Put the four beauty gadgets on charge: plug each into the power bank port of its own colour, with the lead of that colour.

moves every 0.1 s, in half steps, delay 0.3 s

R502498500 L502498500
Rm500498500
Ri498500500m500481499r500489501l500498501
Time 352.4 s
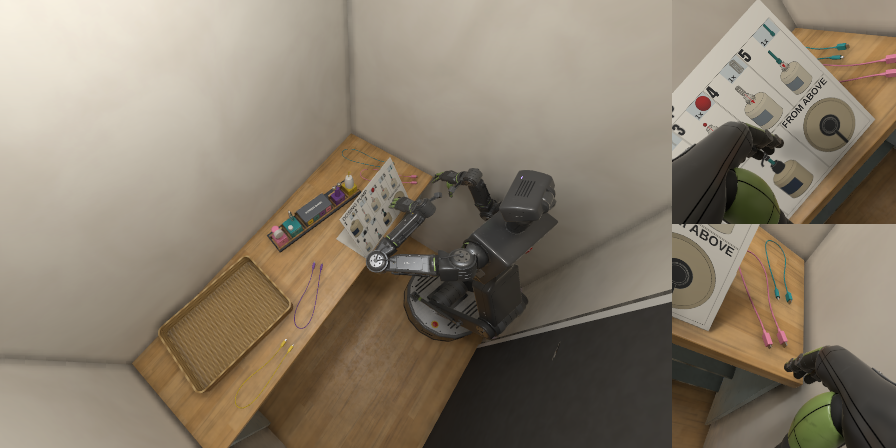C563 R618835470500600500441500580096t515488623i521606624m504606625r487607622l472604602e677846436 L563819427501600500559499419096t515512623i521394624m504394625r487393622l472396602e526794355

Ri496500500m500456485r500458494l502476507
Ri495500500m502446462r502437467l506446496
Rm502461457r503452448l507440467
Ri498500500m502484471l505464455
Rl501491467
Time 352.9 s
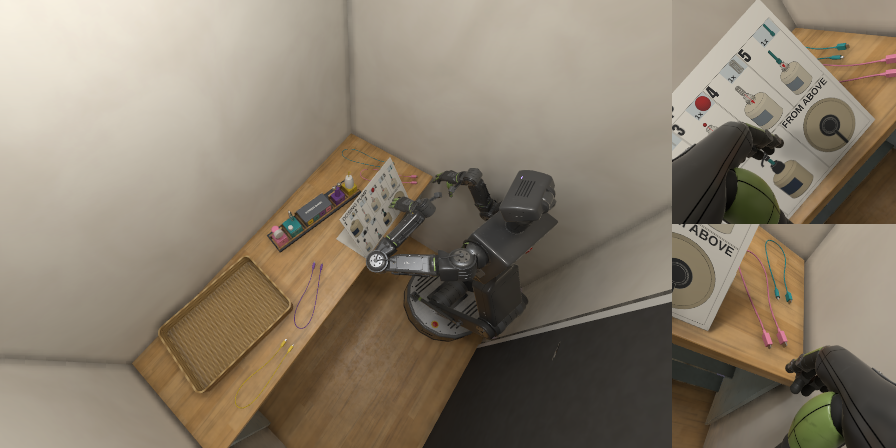C563 R618835470500600500441500580085t515488623i518605624m504570616r487574619l473587608e677846436 L563819427501600500559499419096t515512623i521394624m504394625r487393622l472396602e526794355

Rm500499494l500501485
Rm500500495r500500498l500501496
Rr500500496l500501497 Lm500502500
Rr500501497 Li498500500m500519499r500511501l500502501
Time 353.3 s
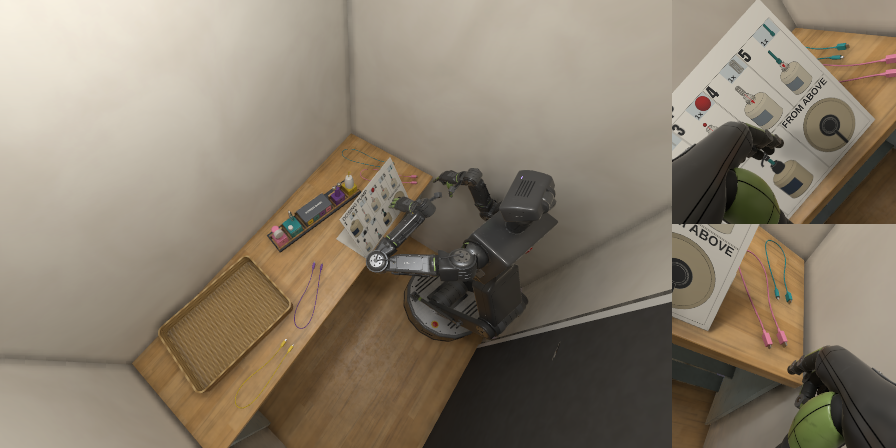C563 R618835470500600500441500580071t515488623i515605624m506543578r490540571l479538564e677846436 L563819427501600500559499419096t515512623i521394624m504394625r487393622l472396602e526794355

Rr500500498 Li496500500m500544485r500542494l502524507
Rr500500499 Li495500500m501554462r502563467l506554496
Lm502539457r503549448l507560468
Li498500500m501516471l504536455
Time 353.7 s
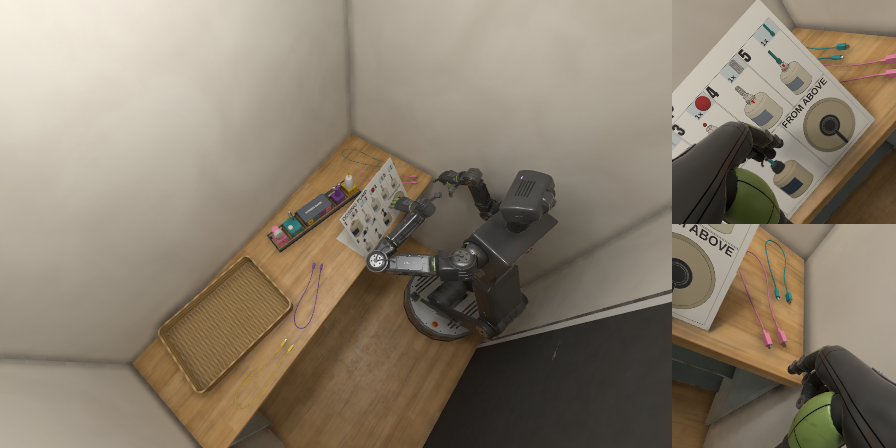C563 R618835470500600500441500580072t515488623i515606624m506543574r490540567l478539560e677846436 L563819427501600500559499419096t515512623i520394624m504408625r487402622l472398604e526794355

Lm501503489l501509466
Lm501501494l500499488
Lm500500495r500499495l501500495
Ll501499497 B499503501
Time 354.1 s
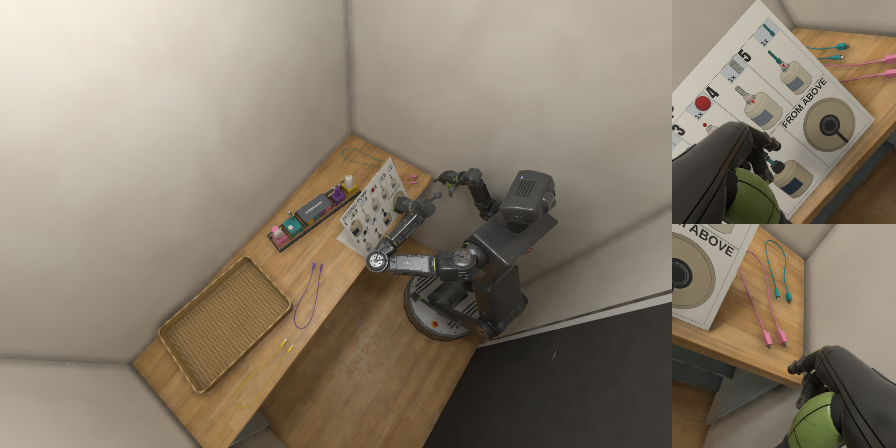C563 R618835470500600500441500580072t515488623i515606624m506543574r490540566l478539559e677846436 L563819427501600500559499419071t515512623i515395624m506456580r490461572l478463569e526794355

Lm500500499l500499497 B498510502
B496519505
B494529507
B492538509
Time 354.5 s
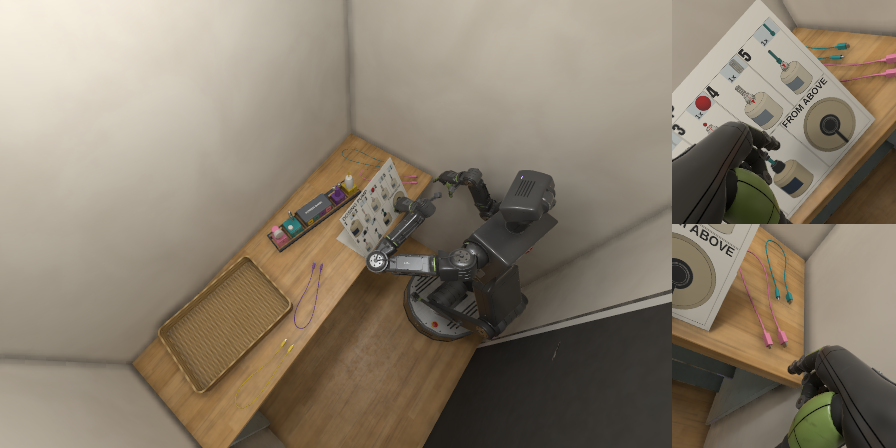C563 R618835469500600500440500580072t515488623i515606624m506543574r490540566l478539559e677846436 L563819427501600500559499420072t515512623i515394624m506456574r490460566l479461560e525794355

R496496492 B491546511
B489551513
B488556514
B487559515
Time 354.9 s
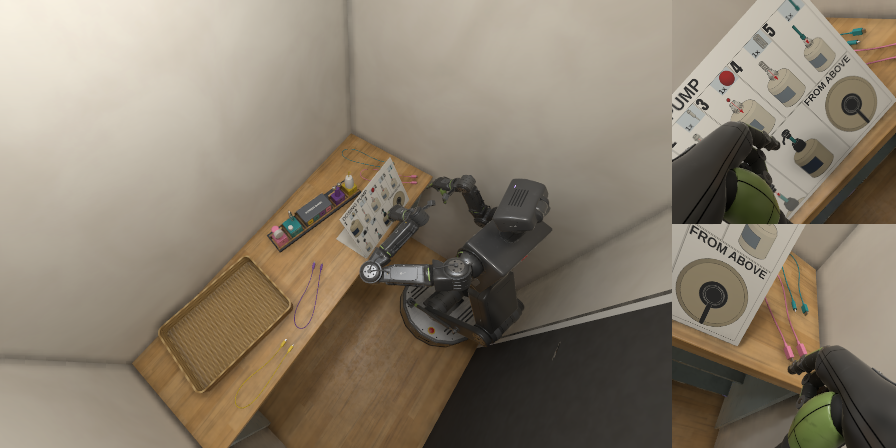C563 R607835458500600500439500579072t515488623i515606624m506543574r490540566l478539559e668846428 L552819414501600500561499421072t515512623i515394624m506457575r490460566l478461560e518794343

B487561515
B487561515
L502498498 B487559514
B488556514
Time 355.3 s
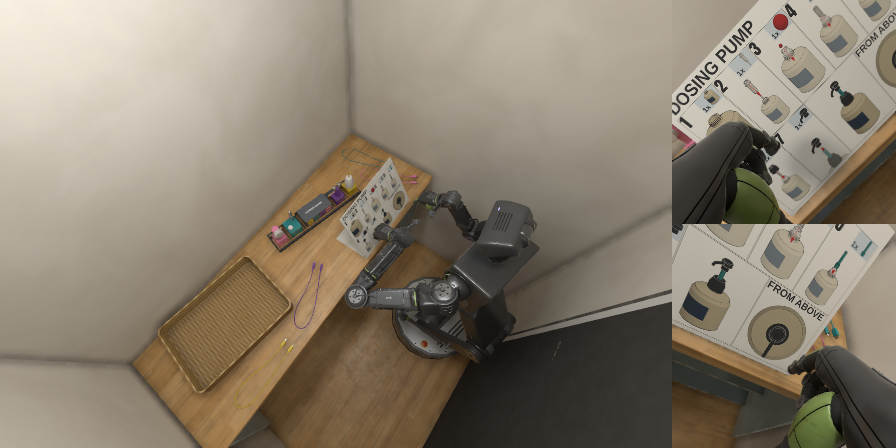C563 R586835437500600500435500576072t515488623i515606624m506543574r490540566l478539559e650846410 L534819391501600500565499424072t515512623i515394624m506457575r490460566l478461560e503794320

B489551513
B491545511
B492537509
B494529507
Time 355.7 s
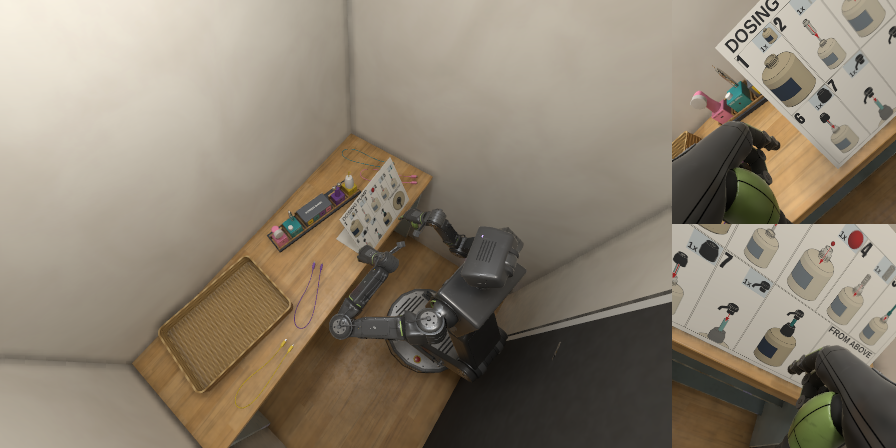C563 R566834414500600500432500573072t515488623i515606624m506543574r490540566l478539559e631846390 L516819366501600500568499426072t515512623i515394624m506457575r490460566l478461560e489794294

B496520505
B498510503
hold
B500501501
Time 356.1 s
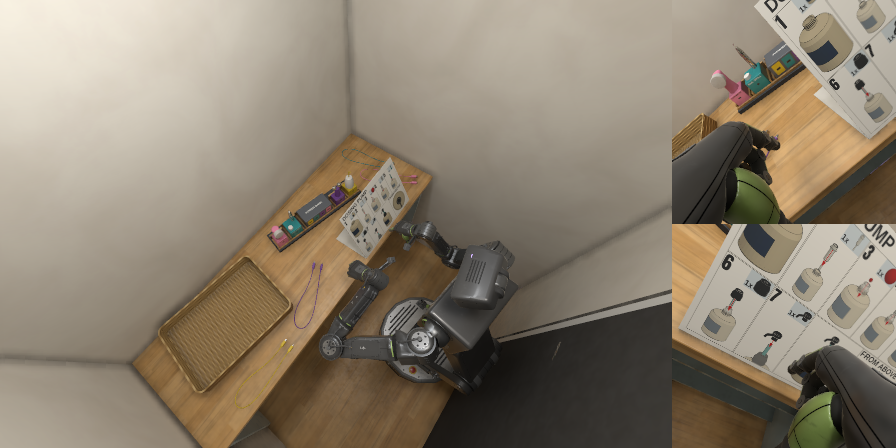C563 R555835400500600500430500572072t515488623i515606624m506543574r490540566l478539559e619846377 L506819351501600500570499428072t515512623i515394624m506457575r490460566l478461560e480794277

B501502502
B502504504
B502505505
B503506506
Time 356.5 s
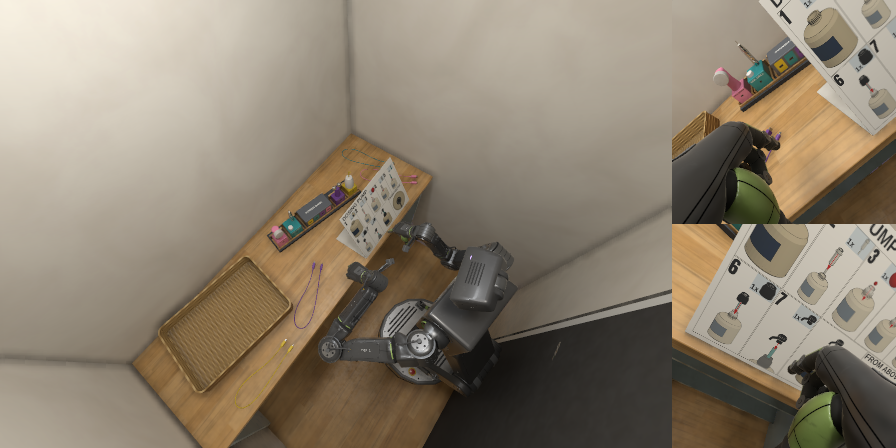C563 R554835400500600500430500571072t515488623i515606624m506543574r490540566l478539559e617846375 L506819350501600500570499428072t515512623i515394624m506457575r490460566l478461560e478794274

B503507507
B503508508
B504508508
B504509509
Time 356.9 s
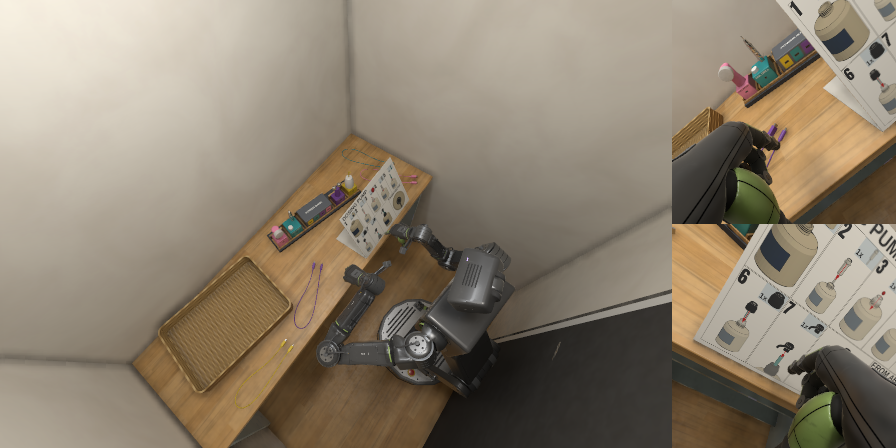C563 R550835397500600500429500570072t515488623i515606624m506543574r490540566l478539559e614846374 L502819347501600500571499430072t515512623i515394624m506457575r490460566l478461560e477794271

B504509510
B504510510
B504510510
B504510510
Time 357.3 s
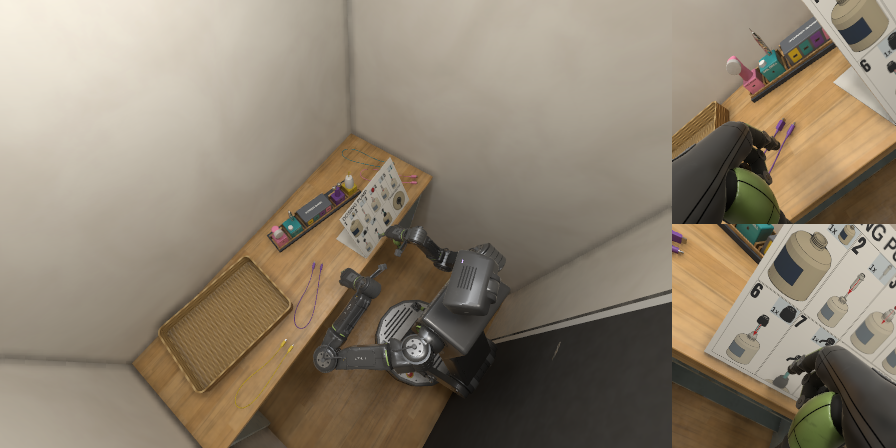C563 R544835395500600500427500568072t515488623i515606624m506543574r490540566l478539559e608846373 L497819343501600500573499432072t515512623i515394624m506457575r490460566l478461560e474794266

B504509510
B504509510
B504509509
B504508508
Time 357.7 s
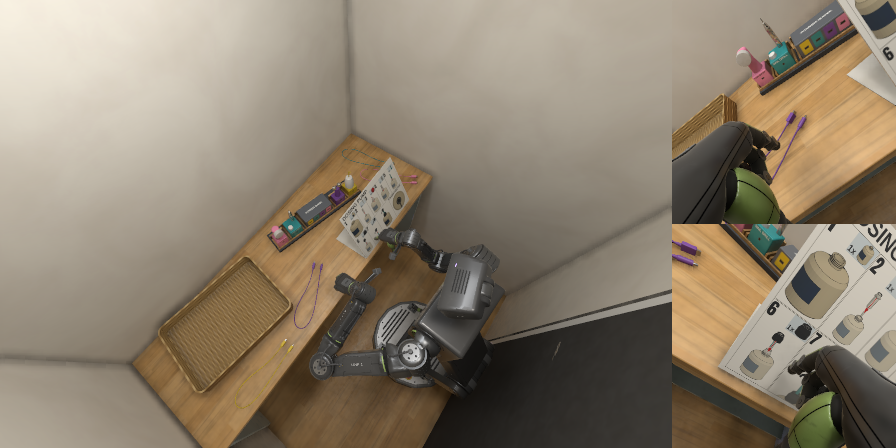C563 R537835391500600500425500566072t515488623i515606624m506543574r490540566l478539559e602846371 L492819338501600500575499434072t515512623i515394624m506457575r490460566l478461560e471794261

B503507507
B503506507
B502505506
B502504504
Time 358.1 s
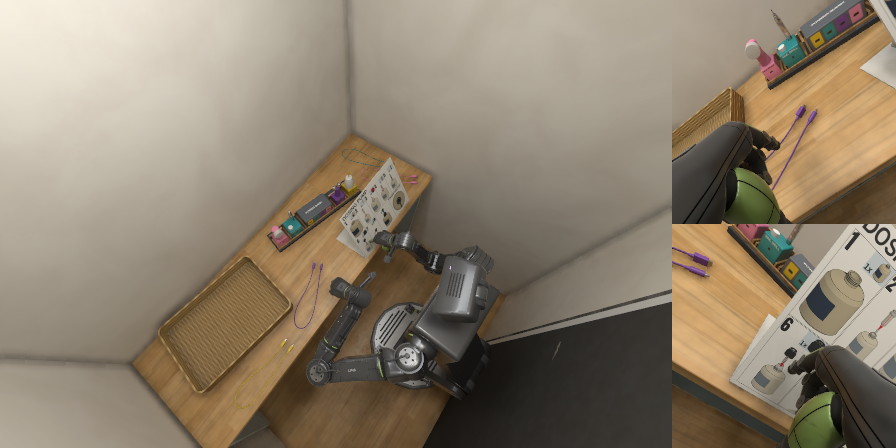C563 R531835388500600500423500564072t515488623i515606624m506543574r490540566l478539559e596846370 L487819334501600500577499436072t515512623i515394624m506457575r490460566l478461560e468794256

B501503503
hold
hold
B501501500
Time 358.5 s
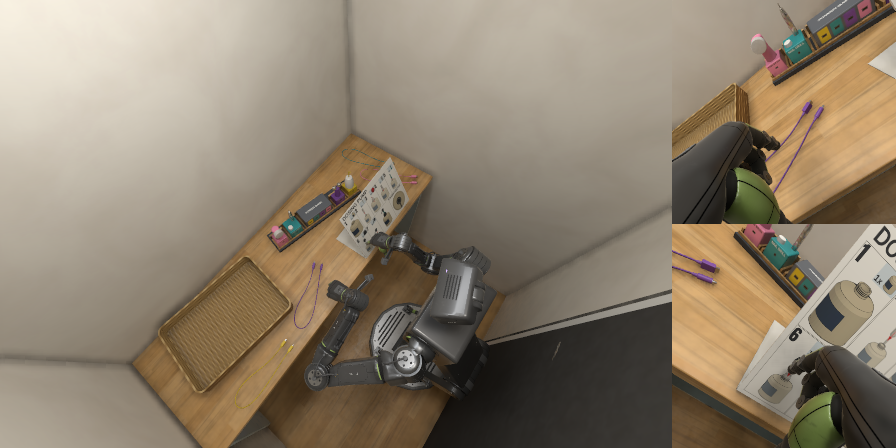C563 R527835386500600500422500563072t515488623i515606624m506543574r490540566l478539559e593846369 L485819331501600500578499437072t515512623i515394624m506457575r490460566l478461560e467794253

hold
B501501501
B500501502
B500502502
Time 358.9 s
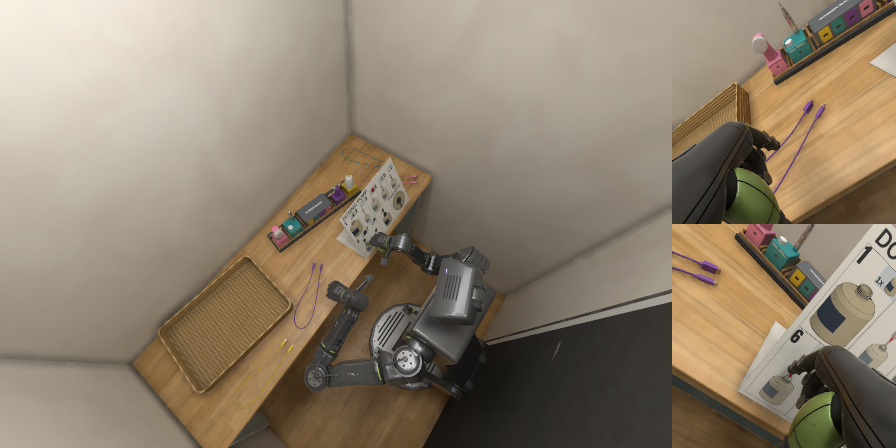C563 R527835386500600500422500563072t515488623i515606624m506543574r490540566l478539559e592846369 L484819331501600500578499437072t515512623i515394624m506457575r490460566l478461560e466794252

B501502502
B501502502
B501502503
B501503503
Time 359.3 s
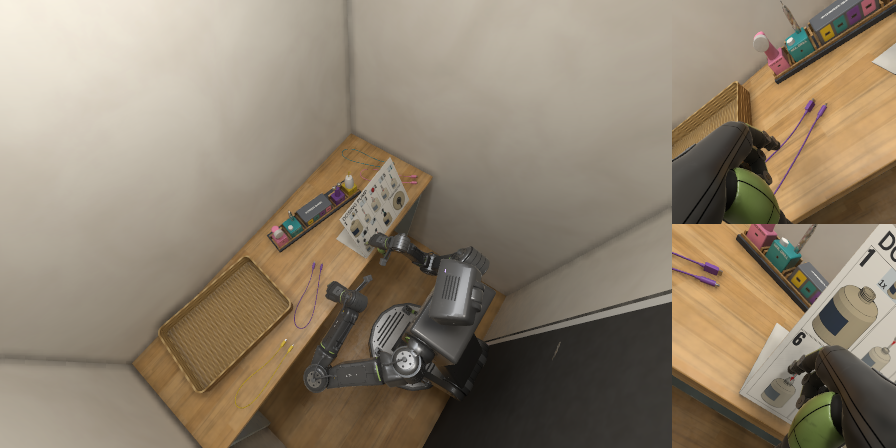C563 R526835385500600500422500562072t515488623i515606624m506543574r490540566l478539559e591846368 L484819330501600500578499437072t515512623i515394624m506457575r490460566l478461560e466794251

B502503503
B502503503
B502504504
B501504504
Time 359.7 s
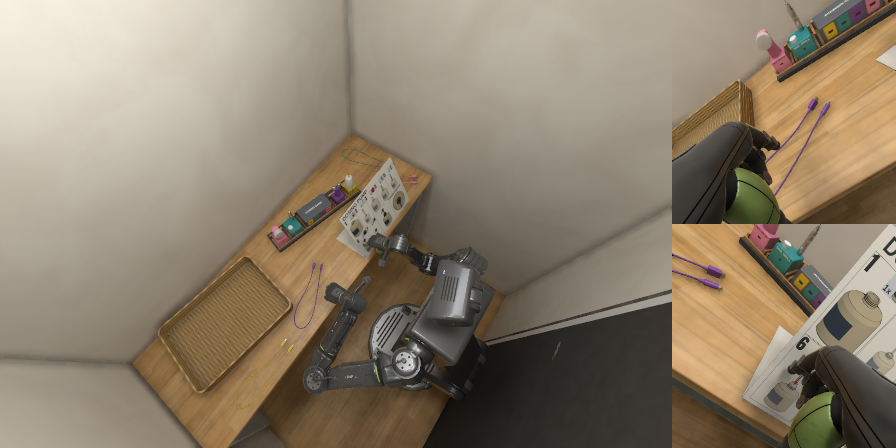C563 R524835384500600500421500562072t515488623i515606624m506543574r490540566l478539559e590846368 L482819329501600500579499438072t515512623i515394624m506457575r490460566l478461560e465794250

B501504504
B502504504
B502505505
B502505505
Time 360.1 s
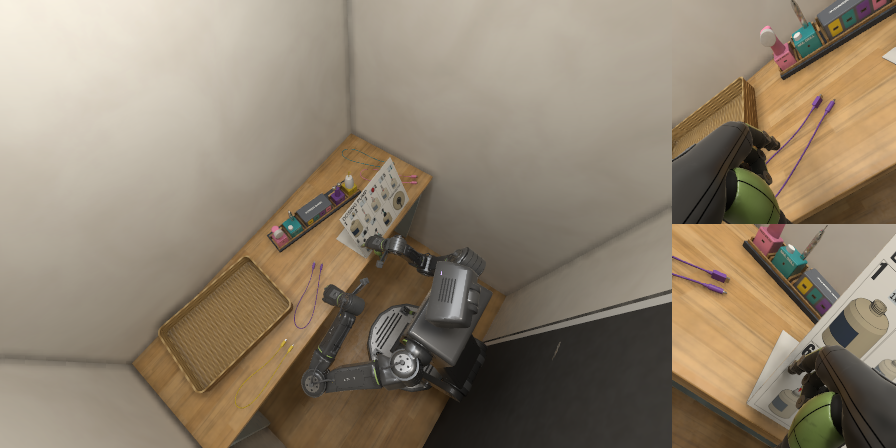C563 R522835383500600500421500561072t515488623i515606624m506543574r490540566l478539559e588846367 L480819327501600500579499439072t515512623i515394624m506457575r490460566l478461560e464794248

B502504505
B502504505
B502505505
B503505505
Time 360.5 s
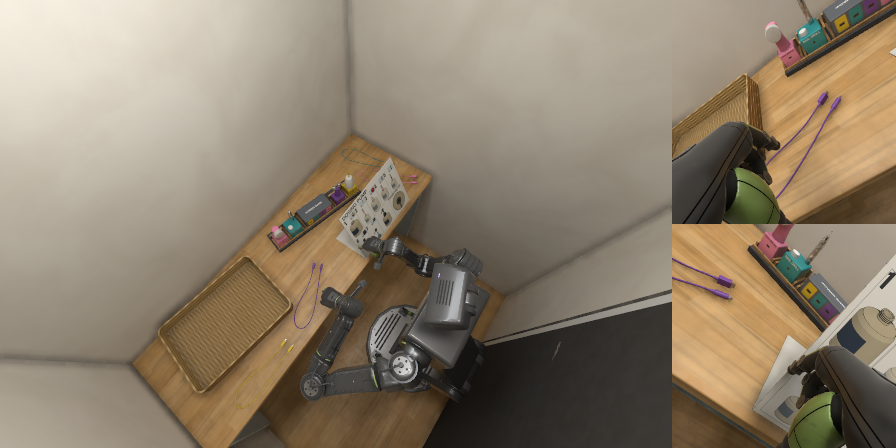C563 R519835381500600500420500560071t515488623i515605624m506543574r490540566l478539559e585846366 L478819324501600500580499440072t515512623i515394624m506457575r490460566l478461560e463794245

B503505505
B502505506
B502505505
B502505505
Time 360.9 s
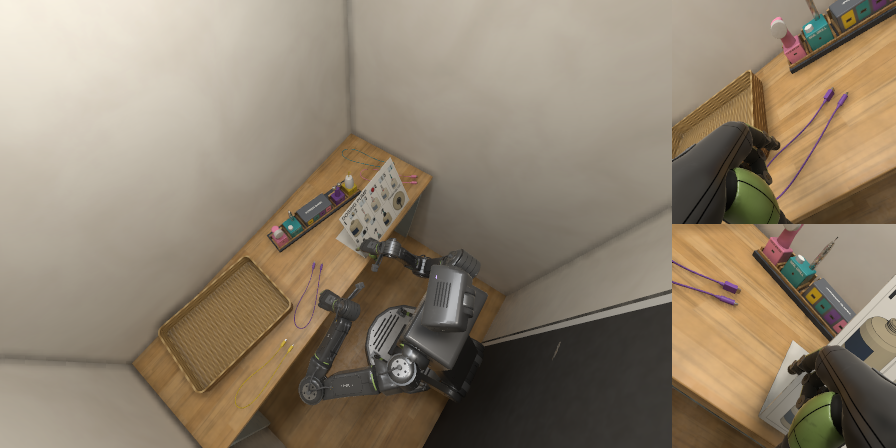C563 R515835379500600500419500558072t515488623i515605624m506543574r490540566l478539559e582846365 L476819322501600500581499441072t515512623i515394624m506457575r490460566l478461560e462794242

B502505505
B502505505
B502505505
B502505505
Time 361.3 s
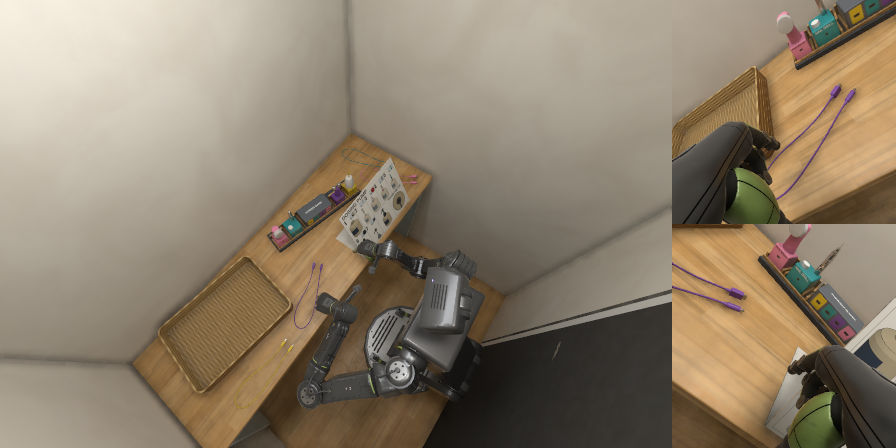C563 R512835377500600500418500557072t515488623i515605624m506543574r490540566l478539559e578846364 L473819319501600500582499443072t515512623i515394624m506457575r490460566l478461560e461794239

B502505505
B502504505
B502504505
B502504504
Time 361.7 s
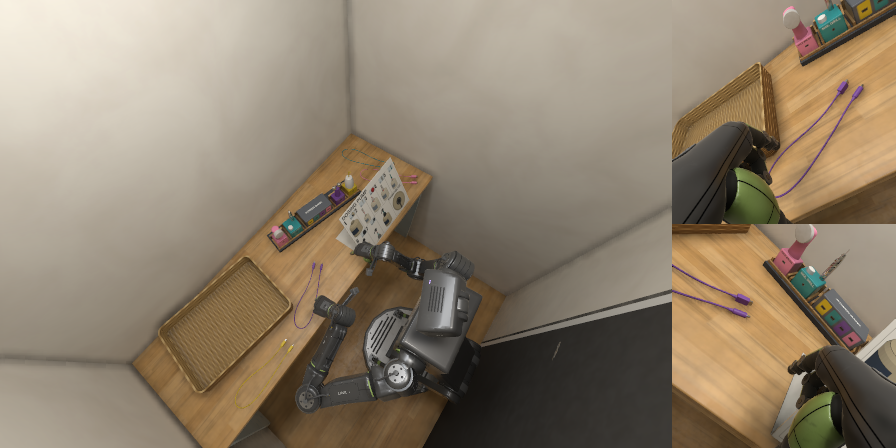C563 R509835375500600500417500556072t515488623i515605624m506543574r490540566l478539559e575846363 L471819316501600500583499444072t515512623i515394624m506457575r490460566l478461560e459794236

B502504504
B502504504
B501503503
B501503503
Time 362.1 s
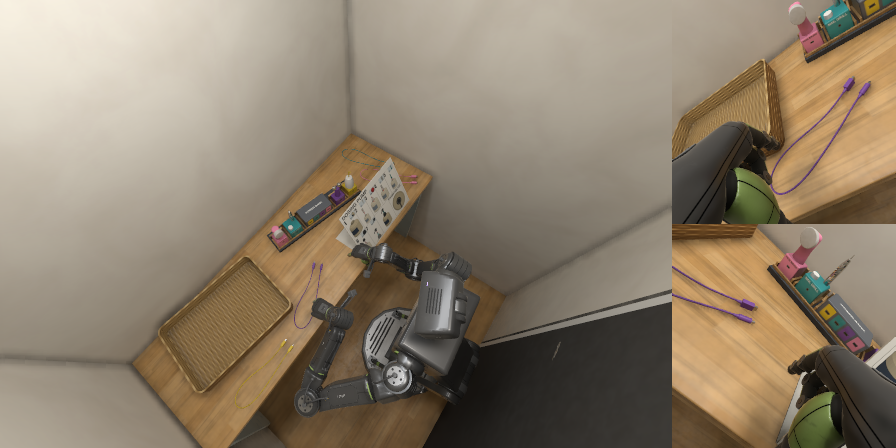C563 R506835373500600500416500555072t515488623i515605624m506543574r490540566l478539559e573846362 L469819314501600500584499445072t515512623i515394624m506457575r490460566l478461560e459794234

B501503503
B501503503
B501502502
hold
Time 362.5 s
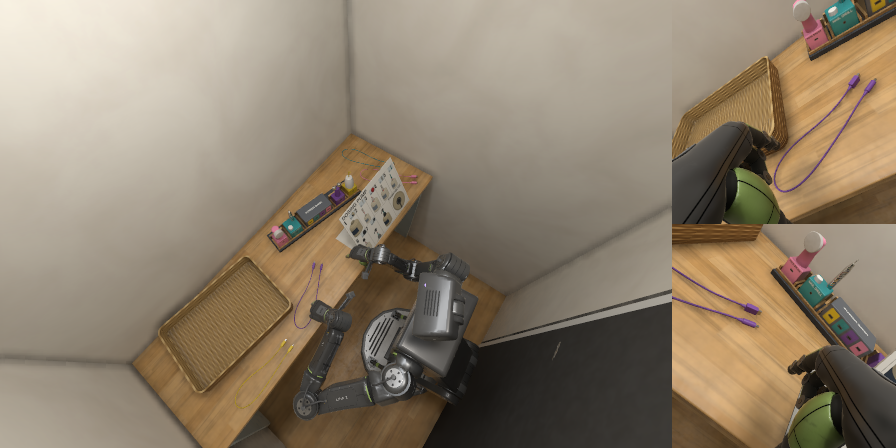C563 R504835371500600500416500554072t515488623i515605624m506543574r490540566l478539559e571846361 L467819312501600500584499446072t515512623i515394624m506457575r490460566l478461560e458794232

B501501501
B501501502
B501501502
hold
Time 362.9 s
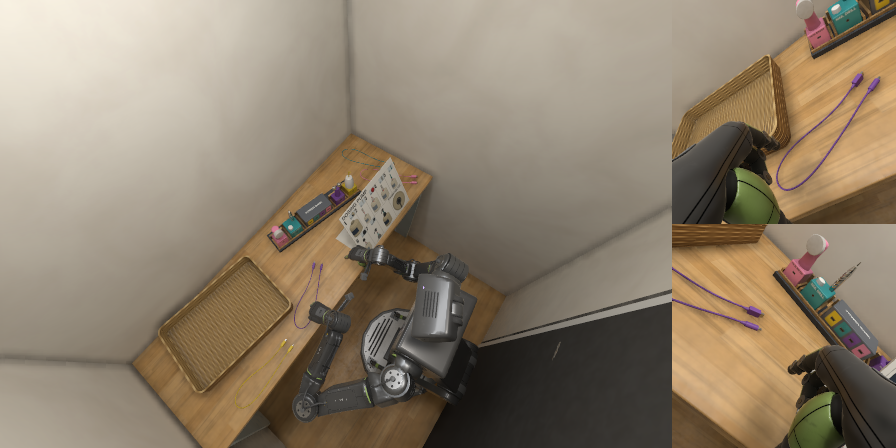C563 R502835370500600500415500553072t515488623i515605624m506543574r490540566l478539559e569846361 L466819310501600500584499446072t515512623i515394624m506457575r490460566l478461560e457794230

B500502501
B503508507
B508519519
B513532533
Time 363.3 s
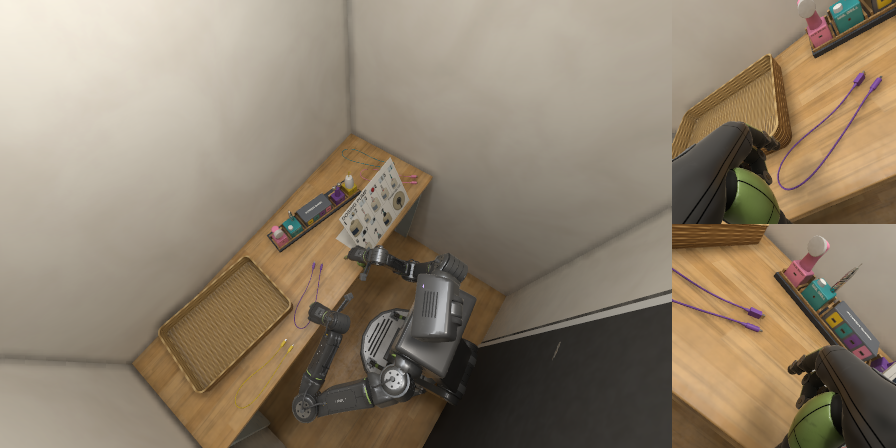C563 R502835370500600500415500553072t515488623i515605624m506543574r490540566l478539559e569846360 L466819310501600500585499447072t515512623i515394624m506457575r490460566l478461560e457794230

B518543544
B521551552
B522555556
B521556557
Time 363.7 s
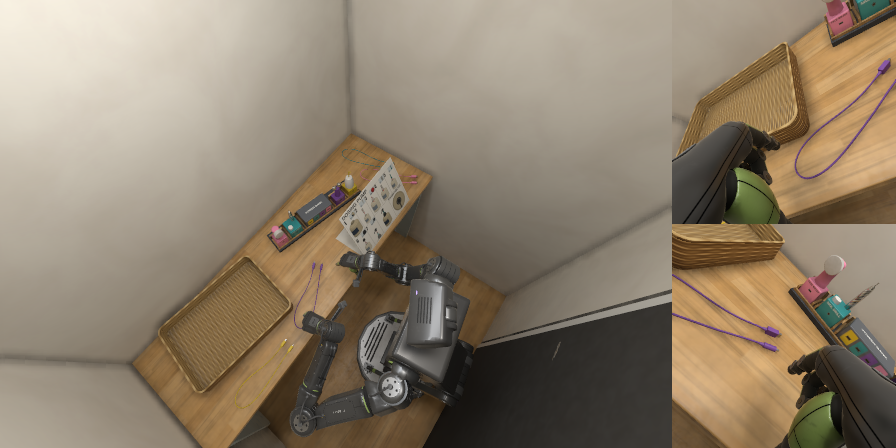C563 R489835360500600499412500547072t515488623i515605624m506543574r490540566l478539559e558846355 L457818298500600500588499453072t515512623i515394624m506457575r490460566l478461560e454794219

B520553555
B518547549
B516539540
B512528529
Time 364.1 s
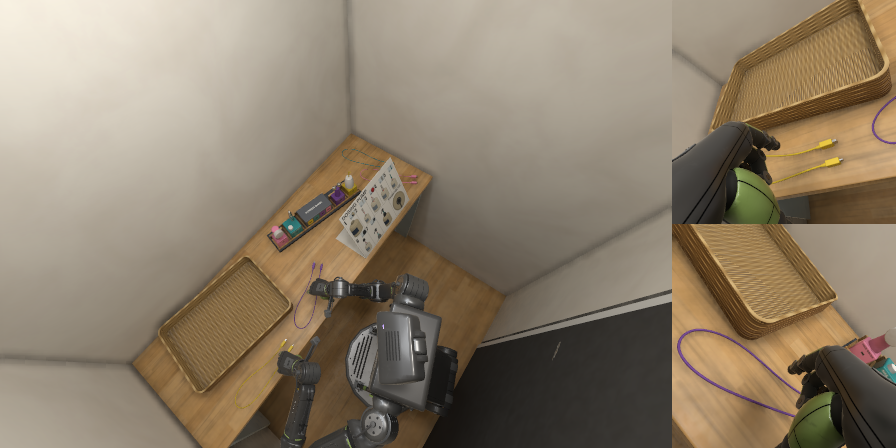C563 R457835328500600500405500532072t515488623i515605624m506543574r490540566l478539559e528846338 L436819262501600500595499468072t515512623i515394624m506457575r490460566l478461560e447794186

B506515516
hold
hold
hold
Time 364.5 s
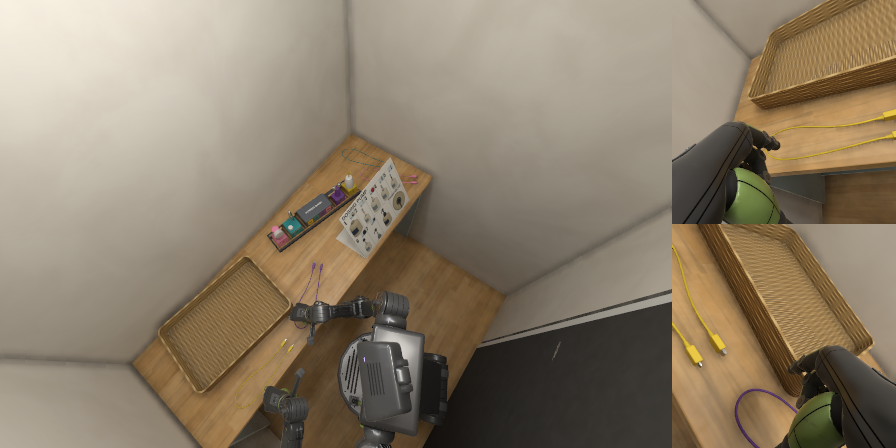C563 R440835305500600501402500521072t515488623i515605624m506543574r490540566l478539559e508846321 L426819237501600501598499479072t515512623i515394624m506457575r490460566l478461560e445794161

hold
hold
hold
hold
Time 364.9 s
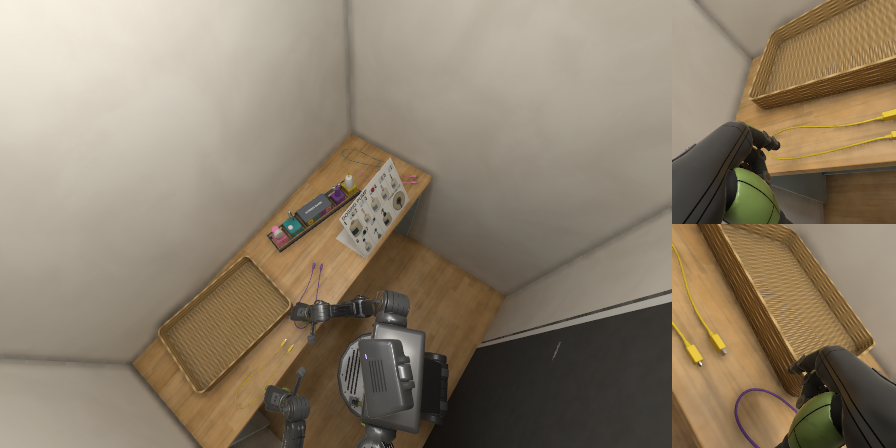C563 R441835307500600500402500521072t515488623i515605624m506543574r490540566l478539559e507846320 L428818238500600500598500478072t515512623i515394624m506457575r490460566l478461560e445794160

hold
hold
R502498502498498500500t500511501i500489501e500498510
R502496502496494500500e500496520
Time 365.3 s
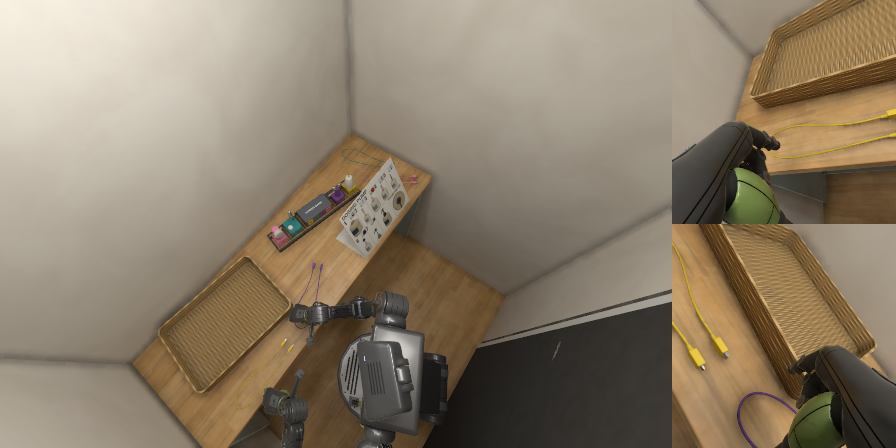C563 R440835305500600500402500521072t515488623i515605624m506543574r490540566l478539559e506846320 L427819237501600500598499479072t515512623i515394624m506457575r490460566l478461560e446794159

R504494504492488500500t500512500i500488499e502494532
R506494506488482498500t500510496i500487488e504492540
R506494510484474498500t500512490i501485483e506490546
R506492512482470498500t501512484i501489486e510488548
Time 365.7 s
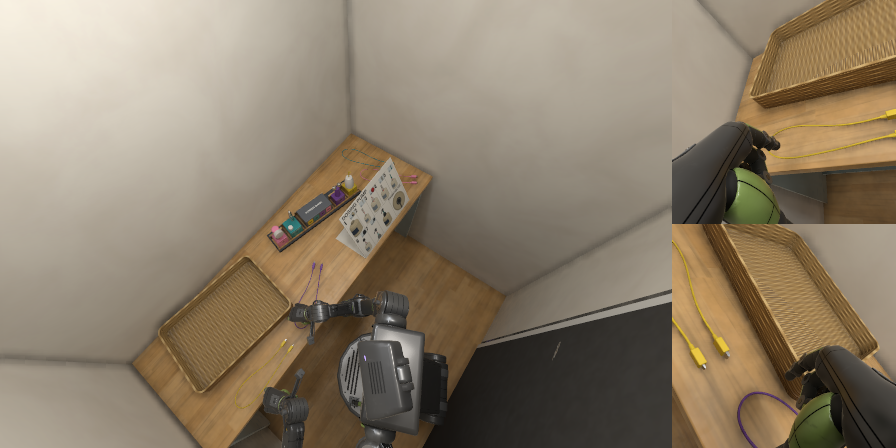C563 R440834306500600498402501518056t515498624i515594625m506543574r490540566l478539559e506846322 L427819237501600500598499479072t515512623i515394624m506457575r490460566l478461560e446794159

R506492510480470498500t501510487i501490494e512486550
R506492508478470498500t501511492i501490499e512484550
R506492508478468498500t500510497i501489500e514484548
R506492508480468498500t501511499i501495500e512482546
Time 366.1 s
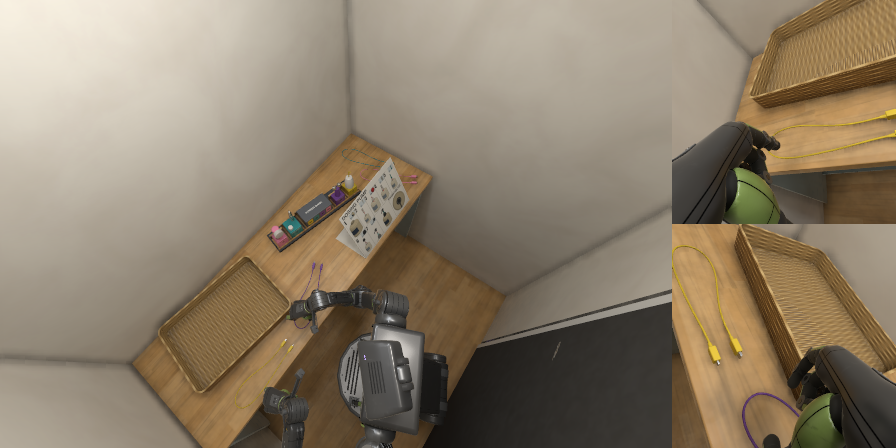C563 R441833307503599487400503498031t516514611i516576608m506543574r490540566l478539559e508844331 L427819237501600500598499479072t515512623i515394624m506457575r490460566l478461560e446794159

R506492508480468498500i501496500e512480546
R506492508480468498500t500502498i501493496m500500499r500500499l501500499e510478544
R506492508478470498500t500498500i500499500m500500501l501500500e508478540
R506492508478470496500t500500501m500500501e502484528
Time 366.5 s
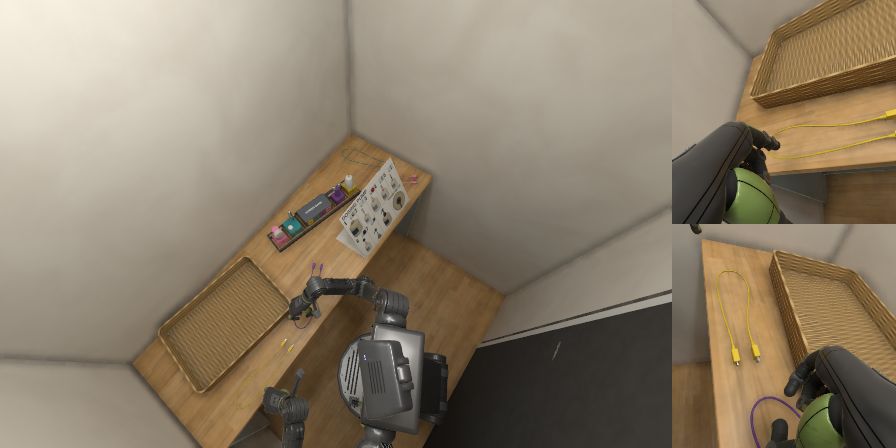C563 R442832308510596474403503475013t517527607i518566608m506543574r490540566l478539559e510840342 L427819237501600500598499479072t515512623i515394624m506457575r490460566l478461560e446794159

R506492508480468498500t500502500i500498500m500501500e496482524
R506492508480468498500t501514494i502486493m500500497r500501498l500500498e496480524
R506492508480470498500t501501500i500501500m500501500r500500501l500500501e492486516
R506492506480470500500m500500501r500500501l500500501e486492506
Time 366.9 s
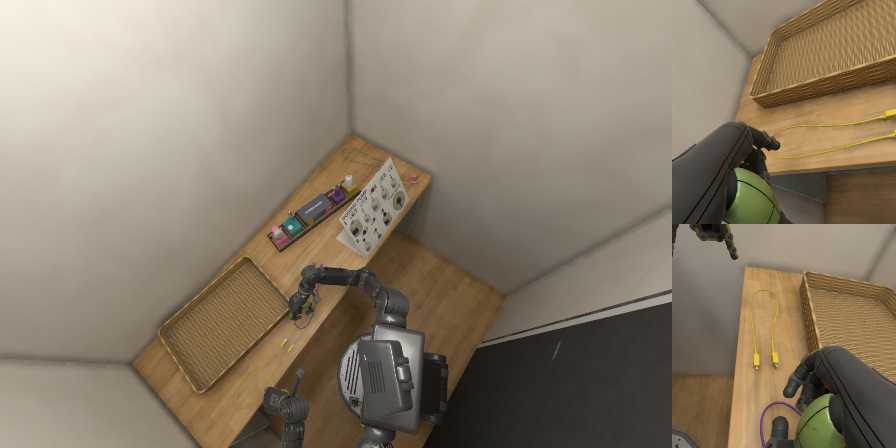C563 R443830310520591463412500453010t517528607i518564608m506543574r490540566l479539559e512836350 L427819237501600500598499479072t515512623i515394624m506457575r490460566l478461560e446794159

R506492506480468504500t500494503m500500502e488488508
R506492506480468506500e490482516
R506492508480470506500e490480518
R506494506478470506500e490482516
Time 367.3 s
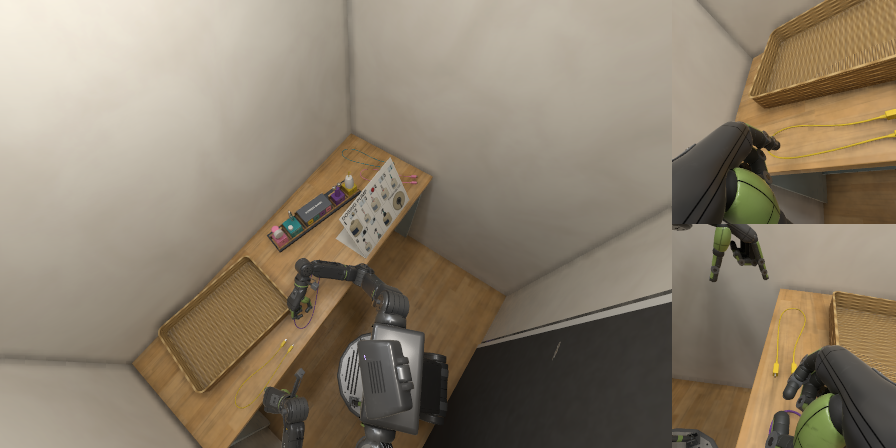C563 R445829311529585456425491434007t518531606i518563607m506544574r490540566l479539560e510832353 L427819237501600500598499479072t515512623i515394624m506457575r490460566l478461560e446794159

R506492506478470508500e486480516
R506492506480470508500e484482512
R506492506480472508500e480482510
R506492506480470508500e478480506
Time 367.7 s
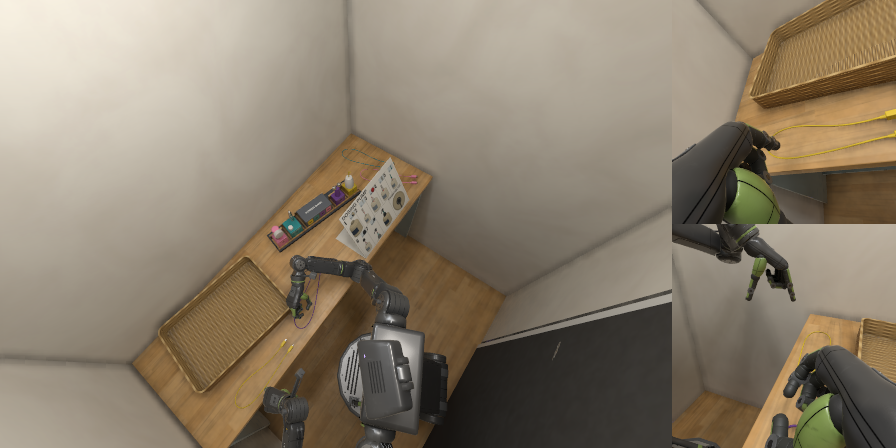C563 R446827313536579450443477421009t518530607i518564607m506543574r490540566l479539560e508828357 L427819237501600500598499479072t515512623i515394624m506457575r490460566l478461560e446794159

R506492504480470508500e474480504
R506492504480470508500e472482502
R506492506480470508500e470482500
R506492504480470508500e468480496
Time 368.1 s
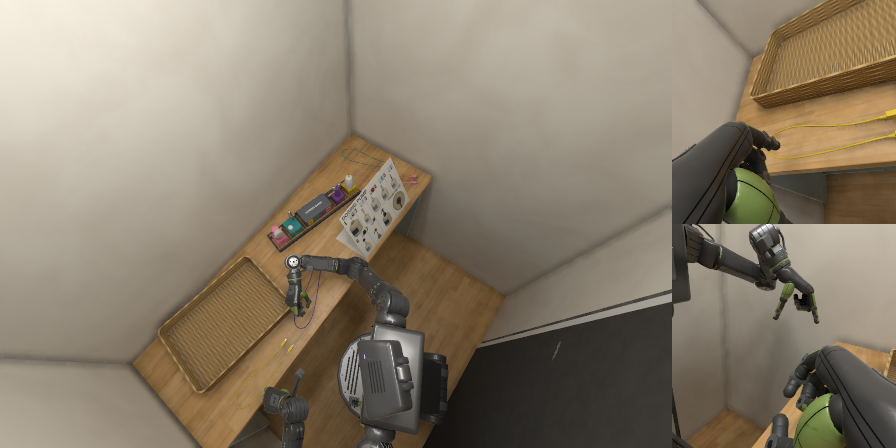C563 R447825314543574448463461415009t518530607i518564607m506543574r490540566l479539560e504824359 L427819237501600500598499479072t515512623i515394624m506457575r490460566l478461560e446794159

R506492504480472508500e468482494
R506492504480472508500e468484492
R506492504482474506500e472474502
R506494502486478506500e476464512
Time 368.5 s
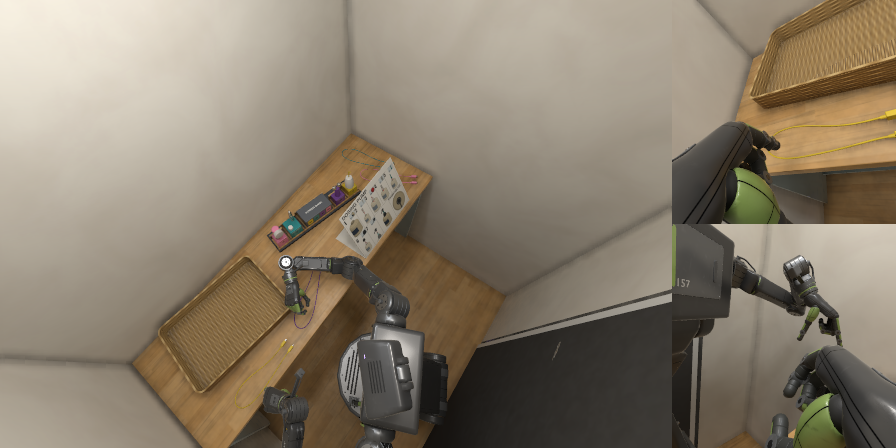C563 R448824315551568447485447417009t518530607i518564607m506543574r490540566l479539560e498820359 L427819237501600500598499479072t515512623i515394624m506457575r490460566l478461560e446794159

R504496502492486504500e484466514
R504496502496494502500
R502496500498498502500e494490504
R502498500e496494502
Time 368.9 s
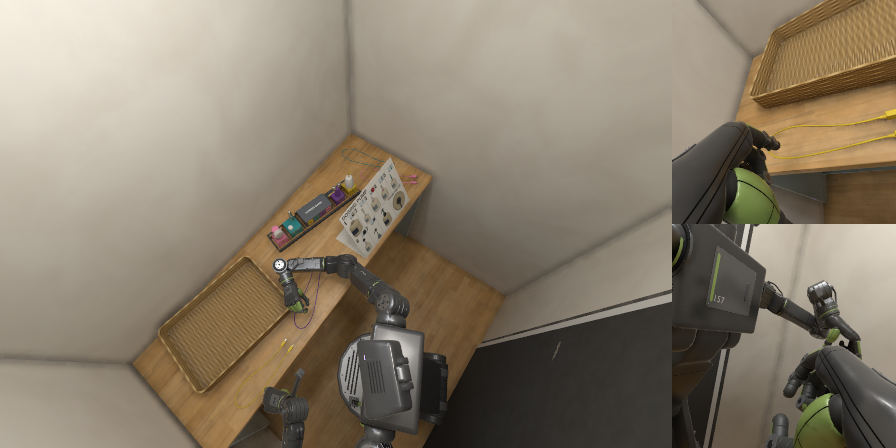C563 R449823316557564449502437423009t518530607i518564607m506543574r490540566l479539560e492815360 L427819237501600500598499479072t515512623i515394624m506457575r490460566l478461560e446794159

R502498500500500500500
hold
hold
hold
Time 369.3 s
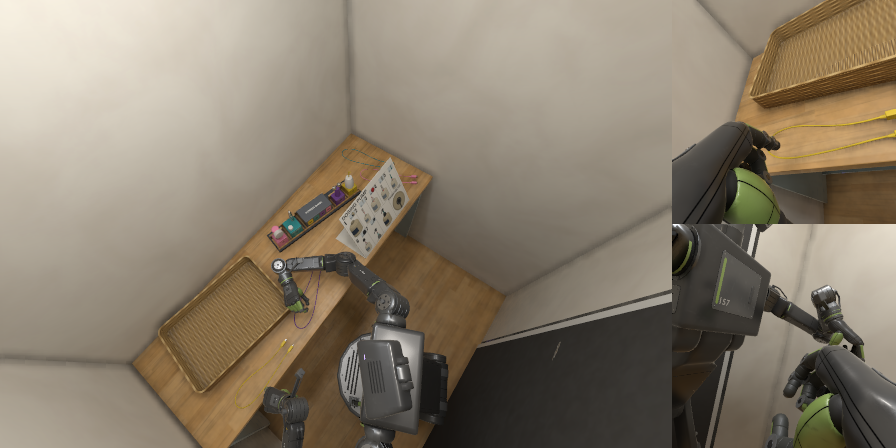C563 R449822317557564449504435424009t518530607i518564607m506543574r490540566l479539560e491812361 L427819237501600500598499479072t515512623i515394624m506457575r490460566l478461560e446794159

R504496498
R504496496
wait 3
B500499503
B500496510
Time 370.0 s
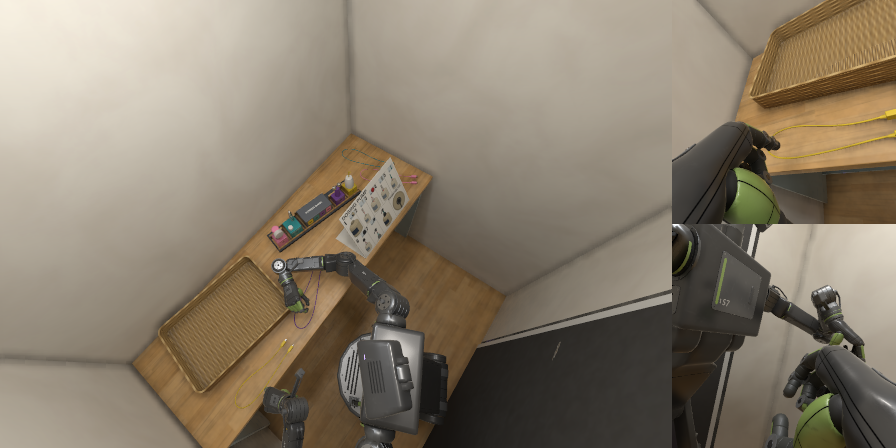C563 R449822316557564449504435424009t518530607i518564607m506543574r490540566l479539560e491812361 L427819237501600500598499479072t515512623i515394624m506457575r490460566l478461560e446794159

B499492521
B499488532
B499484542
R504498502 B499481551
B499478560
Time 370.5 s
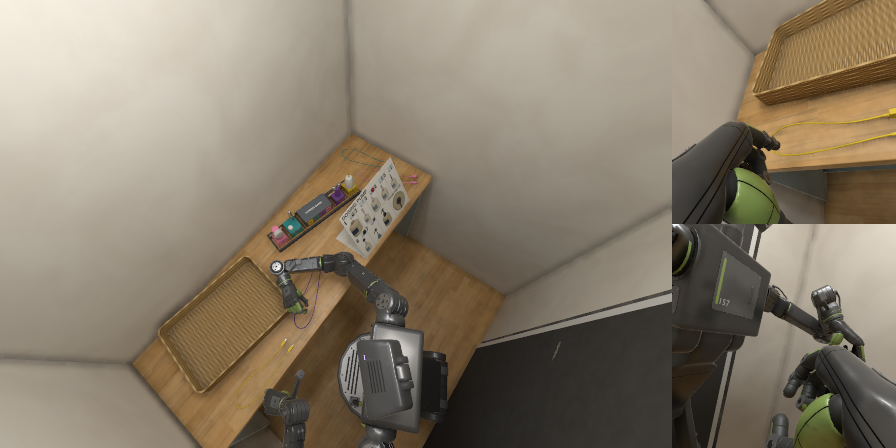C563 R448822315559564450506435424009t518530607i518564607m506543574r490540566l479539560e489812361 L428819235501600500598499482072t515512623i515394624m506457575r490460566l478461560e449794158

B499475567
B500473572
B500472576
B500471579
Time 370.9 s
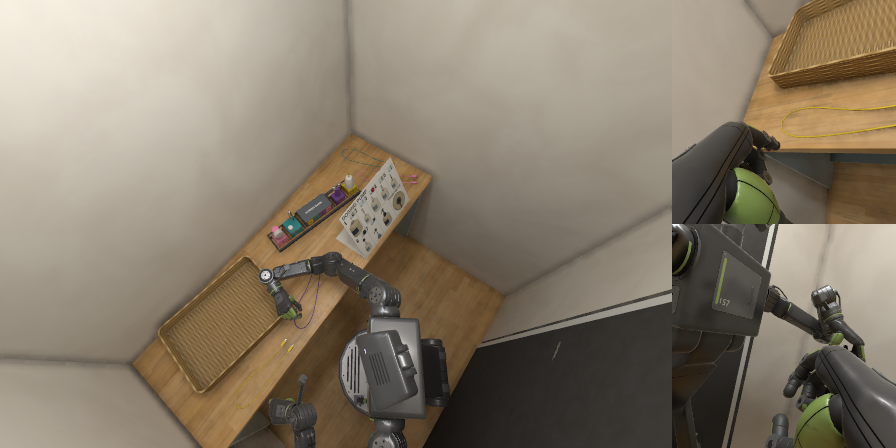C563 R441822310565564460517435426009t518530607i518564607m506543574r490540566l479539560e475812362 L433819228501600500600499496072t515512623i515394624m506457575r490460566l478461560e466794154

B499470581
B499470579
B499471577
B500473573
